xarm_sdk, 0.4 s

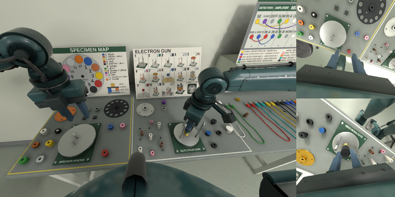R 339 -200 97, 1 0 -100, -72 69 -1, 28. L 345 202 191, 0 0 -100, 15 -99 0, 40. Base. Camera 112 -7 464, 73 -6 -68, -9 -100 0
right.set_servo_cartesian([338.9, -200.3, 97.4, -179.7, 0.2, -133.9])
right.set_gripper_position(214)
left.set_servo_cartesian([345.2, 201.5, 191.5, 179.7, -0.1, 8.6])
left.set_gripper_position(306)
base.move(0.0, 0.0, 0.0)

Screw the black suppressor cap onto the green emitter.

right.set_servo_cartesian([338.4, -200.7, 95.1, -179.7, 0.3, -133.7])
right.set_gripper_position(0)
left.set_servo_cartesian([345.6, 202.0, 191.1, 179.7, -0.1, 8.6])
